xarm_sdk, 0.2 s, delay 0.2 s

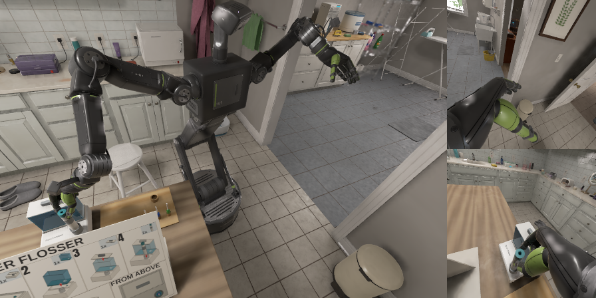R 226 -730 164, 23 -35 -91, -82 -58 1, 9, tips 16 30 124, 16 61 125, 7 46 62, -10 43 56, -22 41 51. L 441 297 477, 73 -28 -62, -33 -94 3, 96, tips 15 12 123, 21 -106 124, 4 -106 125, -13 -107 122, -28 -104 102. Base. Camera 753 -555 781, -55 48 -69, 59 80 8
right.set_servo_cartesian([226.0, -730.0, 164.1, 179.4, -24.7, -54.4])
right.set_gripper_position(76)
right.move_thumb(15.6, 29.6, 124.1)
right.move_index(15.8, 61.0, 125.1)
right.move_middle(6.6, 45.5, 62.4)
right.move_ring(-10.0, 43.2, 55.8)
right.move_little(-21.7, 41.4, 51.2)
left.set_servo_cartesian([441.4, 296.6, 477.4, 176.9, -51.6, -17.1])
left.set_gripper_position(850)
left.move_thumb(15.0, 12.0, 123.1)
left.move_index(21.1, -105.6, 124.2)
left.move_middle(4.0, -106.2, 125.3)
left.move_ring(-12.6, -106.9, 121.5)
left.move_little(-28.2, -104.4, 102.2)
base.move(0.0, 0.0, 0.0)

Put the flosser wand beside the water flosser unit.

right.set_servo_cartesian([225.8, -730.4, 153.1, 179.4, -24.7, -54.4])
right.set_gripper_position(0)
right.move_thumb(16.8, 43.2, 120.1)
right.move_index(17.9, 47.3, 120.4)
right.move_middle(6.6, 45.6, 62.3)
right.move_ring(-10.1, 43.5, 55.6)
right.move_little(-21.0, 40.5, 52.0)
left.set_servo_cartesian([441.3, 296.7, 477.4, 176.8, -51.6, -17.0])
base.move(0.0, -0.1, 0.0)
